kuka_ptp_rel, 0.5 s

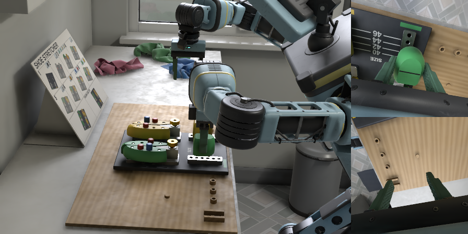R joints 143 50 -97 103 105 -96 -37, 507 -264 167, 0 0 -100, 100 0 0, 68. L joints 129 29 -90 112 -84 91 -97, 448 88 89, 0 0 -100, 0 100 0, 54. Torso joints 323. Base. Camera 484 1466 757, 3 -92 -39, -100 -5 3

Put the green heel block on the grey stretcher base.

R: PTP_REL {A1 -0.01, A2 0.04, A3 0.00, A4 -0.02, A5 -0.01, A6 0.01, A7 -0.06}
L: PTP_REL {A1 -0.55, A2 -1.72, A3 -0.36, A4 -1.11, A5 -0.67, A6 -0.45, A7 0.57}
L: GRIP(44.0)
